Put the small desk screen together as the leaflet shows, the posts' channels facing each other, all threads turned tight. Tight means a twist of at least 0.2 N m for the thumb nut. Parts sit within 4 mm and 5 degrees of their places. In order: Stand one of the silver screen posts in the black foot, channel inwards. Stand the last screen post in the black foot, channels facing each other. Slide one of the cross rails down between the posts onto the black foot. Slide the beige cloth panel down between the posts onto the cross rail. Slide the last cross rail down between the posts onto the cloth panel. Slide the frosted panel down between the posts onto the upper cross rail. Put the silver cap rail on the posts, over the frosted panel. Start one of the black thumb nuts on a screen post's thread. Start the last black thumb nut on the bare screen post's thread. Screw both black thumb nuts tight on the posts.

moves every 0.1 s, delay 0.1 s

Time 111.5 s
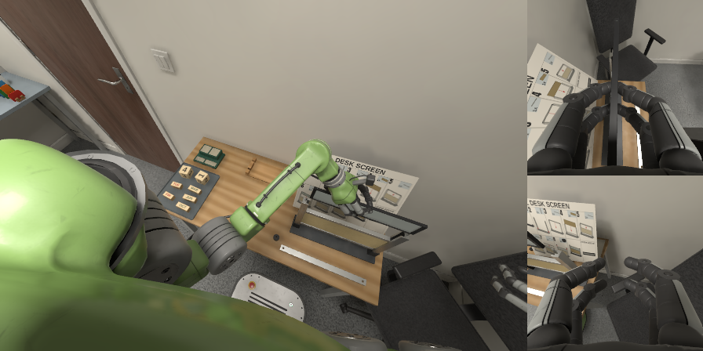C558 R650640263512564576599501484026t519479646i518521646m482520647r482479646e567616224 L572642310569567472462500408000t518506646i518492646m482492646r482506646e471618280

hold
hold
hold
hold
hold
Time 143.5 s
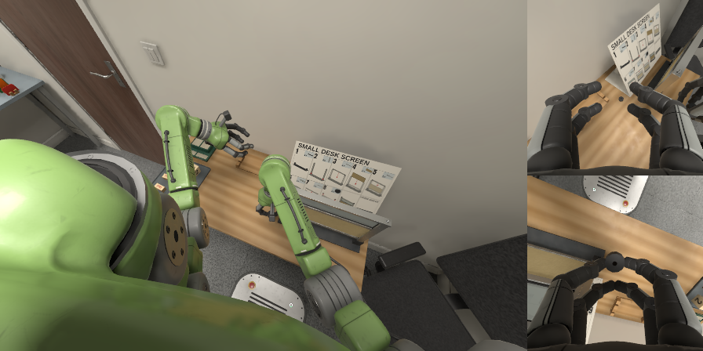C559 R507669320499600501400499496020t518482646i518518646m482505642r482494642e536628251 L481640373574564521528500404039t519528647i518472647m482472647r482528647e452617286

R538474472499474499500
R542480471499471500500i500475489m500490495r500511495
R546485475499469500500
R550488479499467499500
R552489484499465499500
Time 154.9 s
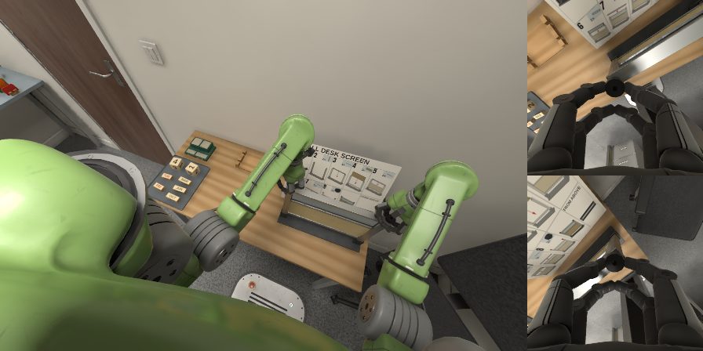C558 R594654303500600500544500410020t518482646i518518646m482504642r482493642e557619242 L517650334500600500556500417020t519517646i518481646m482493642r482506643e468609278

Ri499476489 L500505498
Ri499476489 L500505498
Ri499476489 L500503498
Ri498476489 L500503499
Ri498475489 L499503499
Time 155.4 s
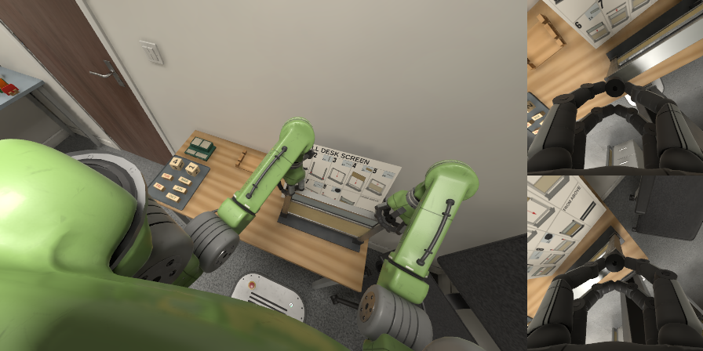C558 R594654303500600500544500410020t518482646i518518646m482504642r482493642e557619242 L517653334500600500556500417020t519517646i518481646m482493642r482506643e468610278

Ri498475489 L499503499
Ri498476489 L499503499
Ri498476489
Ri498476489 L499500499
Ri498476489
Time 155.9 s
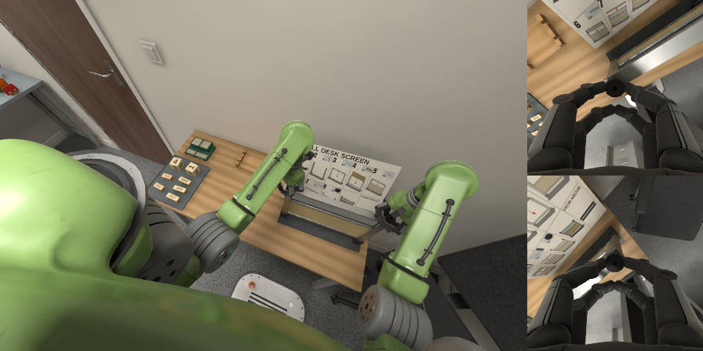C558 R594654303500600500544500410020t518482646i518518646m482504642r482493642e557619242 L517654334500600500556500417020t519517646i518481646m482493642r482506643e468611278

Ri498476489
Ri498475489
Ri498475489
R499499499i498476489 L499500499
R499501499i498476489 L499502499
R499502500500504500500i498476489 L499502500500504500500
R498502501500512500500i498476490 L498501501500512500500
R498501503500526500500i498475490 L498501503500525500500
R498501506500544500500i498475489 L497501505500541500500t500487495i500519493m500506497
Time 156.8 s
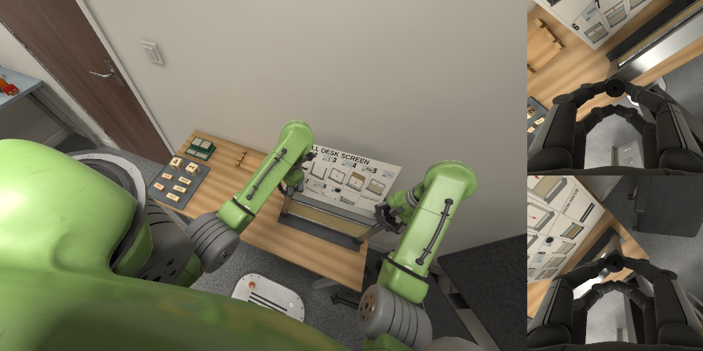C558 R594654304500600500532500405020t518482646i518518646m482504642r482493642e557618242 L517654335500600500544500410020t519517646i518481646m482493642r482506643e468612279

R499502508500555500500i498475489 L498501507500552500500
R501501508500559500500i498475489 L499501508500556500500
R503501508500560501500i498475489 L501501508500557500500e505502507
R505501507501559501500i498475489e502492503 L503501507500556501500e505497507
R507501505500559500500i498475489e504496505 L505501506500556501500e505498506
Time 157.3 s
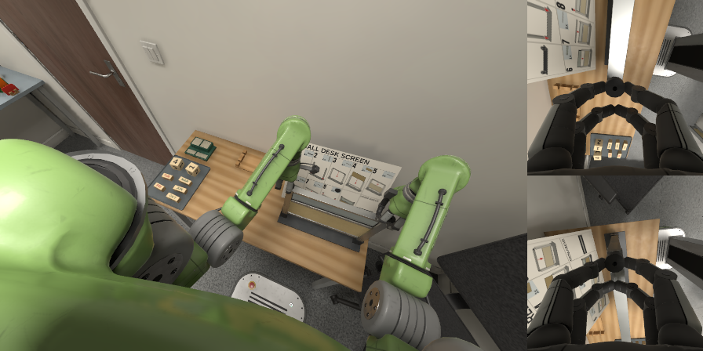C558 R595656309500600500435500424020t518482646i518518646m482504642r482493642e558613244 L517656339501600500451500413020t519517646i518481646m482494642r482506643e470616282

R508501503500560500500i498475490e505499506 L506501505500556500500e505500506
R509501502500560500500i498475490e504496504 L507501503500556500500
R509501500500559501500i498475490e504497503 L507501502500556500500
R508501497500559501500i498475489e504500501 L508501500501556500500e504495502
R508501495500559500500i498475489e502500499 L508500498501556500500
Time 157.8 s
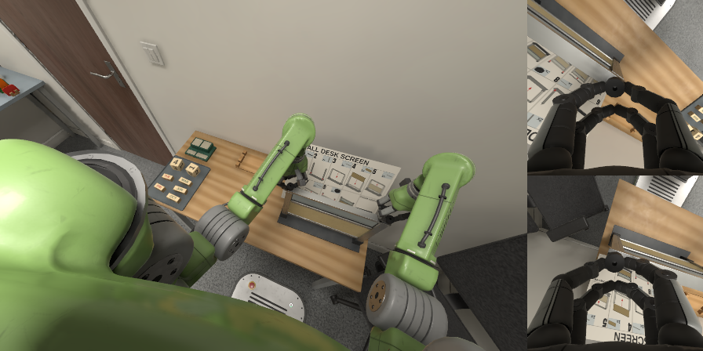C558 R599655310500600500403500526020t518482646i518518646m482504642r482493642e560611247 L521655342500600500400500500020t519517646i518481646m482494642r482506643e473614285

R507501494500559500500i498476490e501500497 L507501496500556500500
R505501491500559500500i498476490 L506501494500556500500
R503501491500560500500i498476490e500505495 L506500493500556500500e501495497
R502501490500559500500i498475489e499509495 L505500492500556500500e498490495
R500501490500559500500i498476490e498506494 L503501492501556500500e498496494
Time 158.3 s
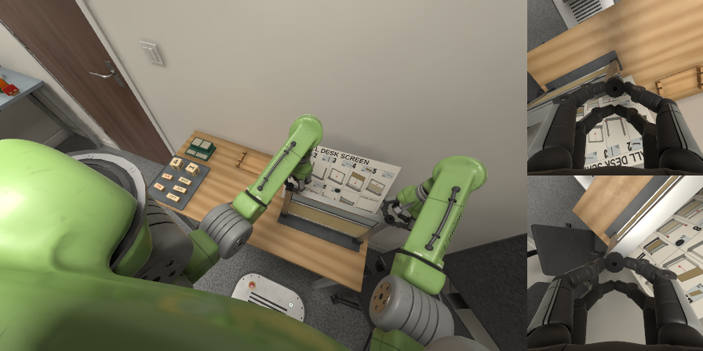C558 R603656307500600500481500598020t518482646i518518646m482504642r482493642e560612245 L525656339500600500450500587020t519517646i518481646m482494642r482506643e474615285

R497501490500559500500i497476490e496503493 L501500491500556499500e497501494
R495501490500559500500t501517493i497476490e495504492 L499501490500556500500e497503494
R493501491500559500500i497476490e495504493 L497501491500556500500e496503494
R492501493500559500500i497475489e495504494 L495500492500555500500e495503494
R491501495500559500500i497475489e495502494 L494500492500555500500e494504494
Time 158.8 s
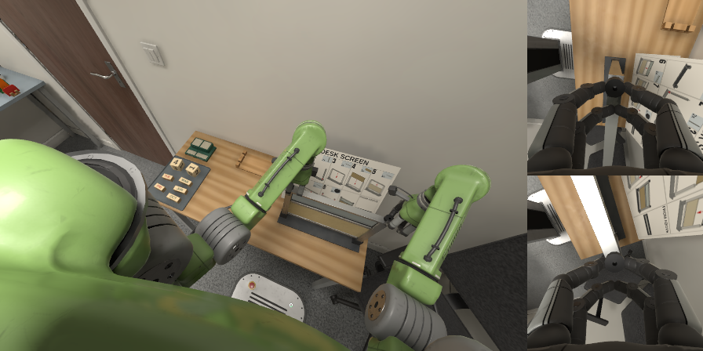C558 R601656302500600501580500560020t519482646i518518646m482504642r482493642e558614241 L525656335500600500551500586020t519517646i518481646m482494642r482506643e473615282

R490501497500559501500i497476490e496503496 L493500493500556500500e494503494
R489501498500559501500i497476490e496502497 L491501495500556500500e494503495
R491500499499545500500t500509497i499487496m500495498r500506498e497501498 L493501497499543500500t500494498i500510497m500503499r500497499e496504498
R496500499499520500500t500499500i500499500m500499500r500501500e499501500 Lt499500500i500501500m500501500r500499500e499503500
R499501500500501500500i500501500m500501500r500499500e501502501 L499500500500501500500t500501500i500499500m500499500r500501500
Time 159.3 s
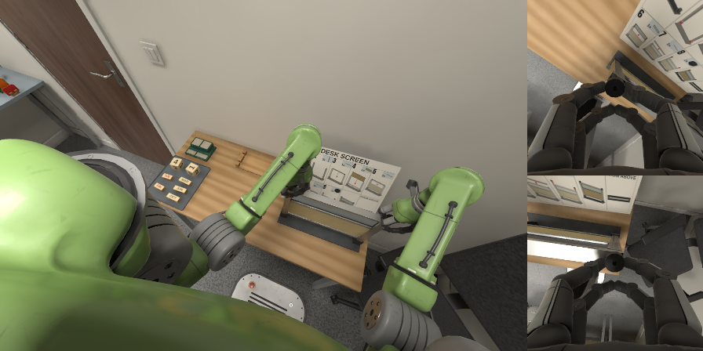C558 R597655301500600501595500470021t519482646i518519646m482505642r482493643e556614239 L522655333500600500599500514021t519518646i518481646m482493642r482506643e471616280

R501501499500492500500t500499500i500501500m500501500r500499500e501502501 L500500500500492500500t500501500i500498500m500498500r500502500
R503500499500479500500t500498500i500502500m500502500r500498500 L502501500500479500500t500502500i500498500m500498500r500502500
R505499499500460500500t500497500i500502500m500503500r500497500 L504500501500461500500t500502500i500497500m500497500r500503500
R507499500500447500500t500496500i500503500m500503500r500497500 L505499503500449500500t500505500i500496500m500490502r500511502
R507499502500442499500t500499500m500504500r500496500e506501507 L505499505500445500500m500489503r500512503
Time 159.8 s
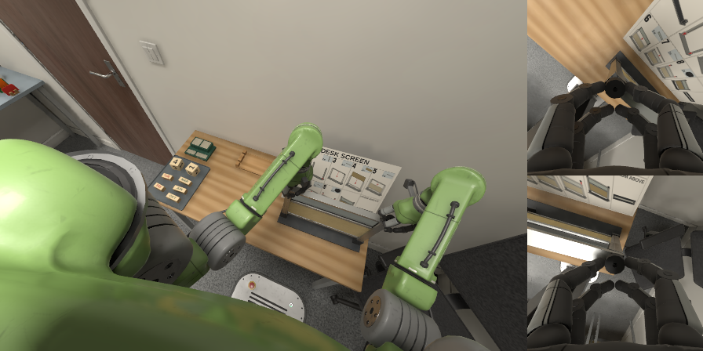C558 R599655301500600500599500512028t519478646i518521647m482508642r482490643e557616241 L523655333500600500584500554027t518521647i518478647m482490643r482509643e471613280

R507500504500442499500i500501500m500509502r500493502e505496506 L504499506500445499500i500499500m500489503r500511503e504496505
R506500505500443500500m500511503r500491503e505496506 L503499507501445499500t500499500m500493502r500507502e505502506
R504499506500443500500t499500500m500510503r500491503e505498507 L501500507500445500500t500499500i500501500r500504501e504500506
R502499507500442499500m500507503e504498507 L499499508500445500500m500497501r500503500e503498506
R500499508500442499500m500505502r500496501e503498506 L497500507500445500500e502498504
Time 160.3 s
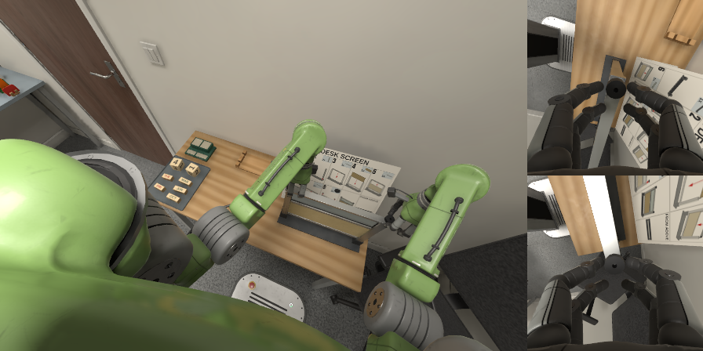C558 R602656304500600500535500594030t519478646i518523647m482519645r482480646e560616244 L525656337500600500496500600031t519524647i518476647m482478646r482522647e473612283

R499499508500443500500e503499507 L496499506500445500500r500501500e501499504
R497499508501443500500t500499500e502499506 L494499506500445500500e500501503
R495500507500442500500e501499504 L493500505500445500500e499500502
R494499506500442499500r500499500e500499504 L492499503500445500500e498500501
R492499504500442500500e499500502 L491499502500445500500e497502500
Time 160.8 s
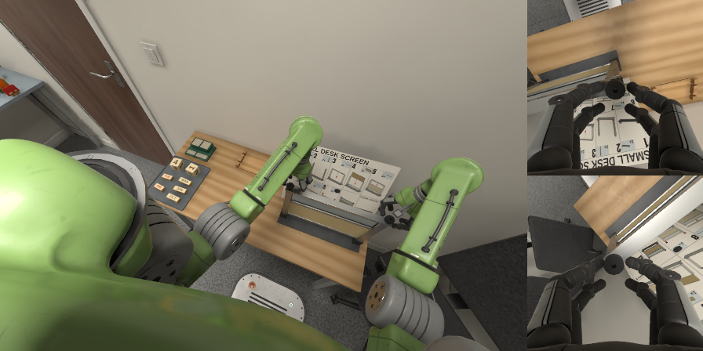C559 R601657308500600500433500575031t518477646i518523647m482523647r482477646e560615246 L523656341500600500412500547031t519524647i518476647m482477647r482523646e473612284

R491499502500442500500e498501501 L491500500500445500500e496503499
R491499501500443500500e497501499 L491499498500445500500e496501497
R490499499500442500500e496500498 L491499497500444500500e496502496
R491499498501443500500e496501496 L492500495500445500500e495502496
R492499496501443500500e496502495 L493500494500445500500e496502495
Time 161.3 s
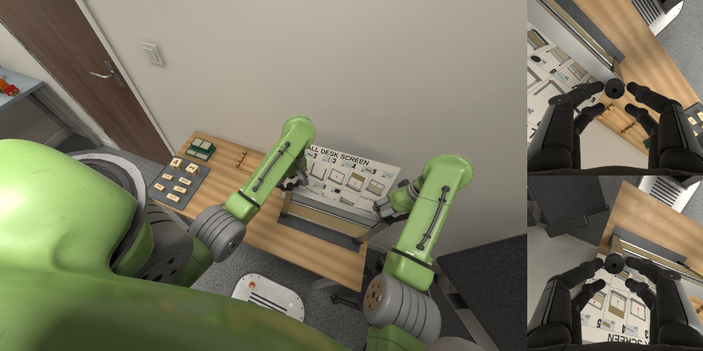C559 R597656310500600500403500475031t518476646i518523647m482523647r482477646e559615246 L518656340500600500415500447031t519524647i518476647m482477647r482523646e470613282

R492499494500442499500e496501495 L494499492500445500500e496503495
R493499493500442499500t500504500i500495500m500495500r500504500e496501494 L496499492500445500500e497502495
R495500491500443500500e497504494 L498500491500445500500e497501495
R497500493500456500500t500504500i500495500m500495500r500504500 L499499491500444500500e498501496
R499500496500478500500t500504500i500495500m500495500r500504500 L501499491500444500500
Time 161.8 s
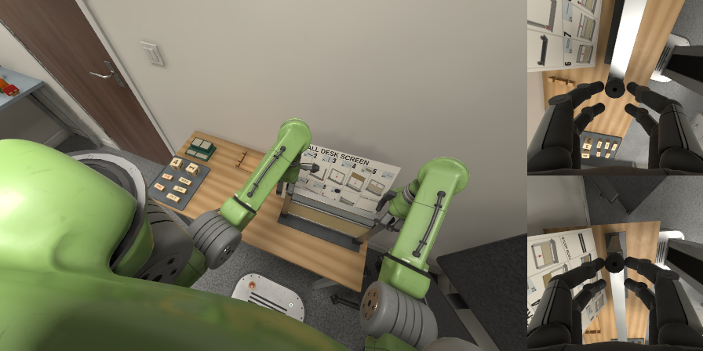C558 R594656307500600500474500403025t518479646i518520647m482519647r482480646e557617243 L516656337500600500503500400031t519524647i518476647m482477647r482523646e468613279

Rt500499500i500499500r500504500 L503499492500445500500t500495500i500505500m500505500r500495500
Rt500501500i500497499m500498499r500501500 L504500492500445500500
Rt500510496i500484493m500487494r500513495 L503500494500457500500t500495500i500505500m500505500r500495500
Rt500520492i500472487m500475487r500524488 L501500497500479500500i500505500m500505500r500495500
Rt500524489i500467483m500471484r500529484 L500499499t500495498i500507498m500507498r500494498
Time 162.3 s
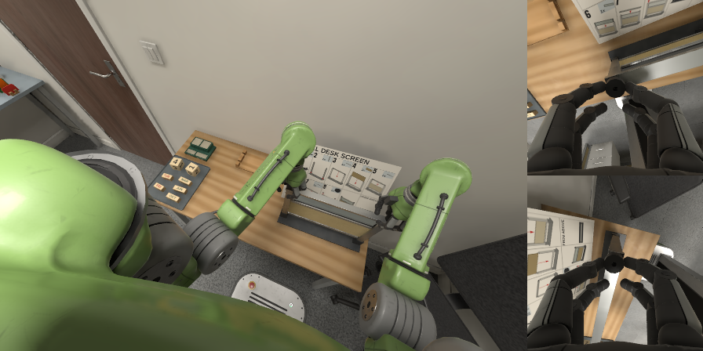C558 R594655306500600500485500401021t518481646i518517646m482510644r482488644e557616243 L518655333500600500580500441023t518520647i518480647m482481647r482519647e467609277

Ri500469484m500481490r500519490 Lt500485494i500520492m500519492r500481492
Rt500522490i500469485 Lt500477489i500531484m500529484r500472485
Rt500521491i500470486m500485492r500516492 Lt500479490i500530485m500523488r500478488
Rt500520492i500471487m500485493r500515493 Lt500479491i500529486m500515492r500485492
Rt500519492i500472487m500486493 Lt500481492i500527488m500513494r500487494
Ri500473487m500487493r500514493
R498499498t500518493i500474488m500488494r500513494 L499498499t500482493i500526489m500512495r500488495
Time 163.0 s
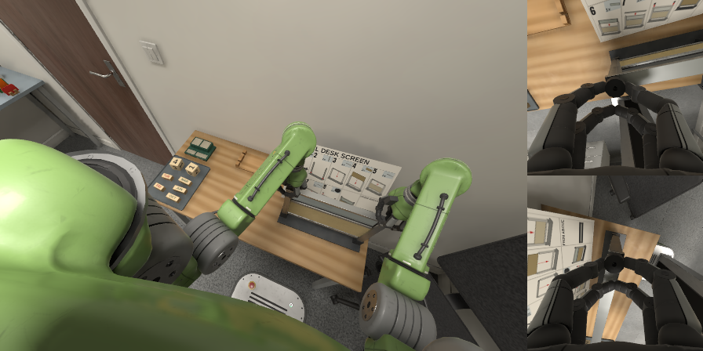C558 R594655306500600500485500401020t518482646i518517646m482504642r482493642e557616243 L518655333500600500581500441019t518517646i518482646m482495642r482506642e467609277

Rt500517493i500475489m500489494r500512494 Lt500483493i500525489m500511495r500489495
Ri500476490m500490495r500511495 Lt500483494i500524490m500510495
Rt500516494i500477490 Lt500484494i500523491m500509496r500491496
Rm500491495r500510495 Lt500485494i500521491m500508496r500492496
R499499499500502500500t500515494i500478491m500491496 L499498499500501500500t500487495i500519493m500506498r500494498
R499499501500510500500m500492496r500509496 L498499500500509500500t500488495i500518493m500504498r500496498
R500499502500520500500 L496499501500521499500t500489496i500517494r500497499
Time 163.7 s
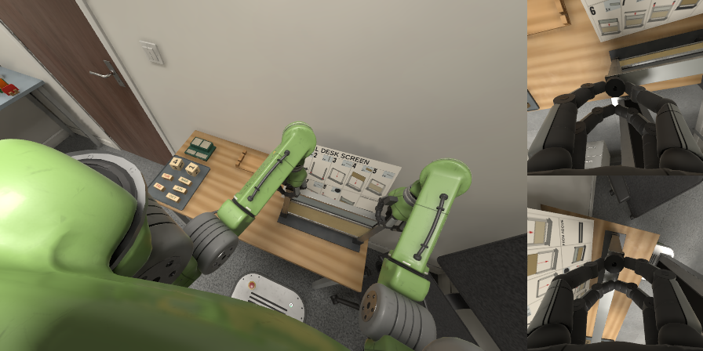C558 R593655306500600500482500402020t518481646i518517646m482504642r482493643e556616242 L518655333500600500580500439020t518517647i518481647m482494643r482506643e467609277

R501499504500536500500i500479491 L495499503500537499500i500516494m500503499r500497499
R503499506500549500500 L495499506500551500500t500490496i500515494r500498499
R505499505500555500500 L496499508501558500500m500502499
R506499504500556500500 L498499509501559500500i500515495
R507499502500556500500 L500499508500559500500i500514495m500502499r500498499
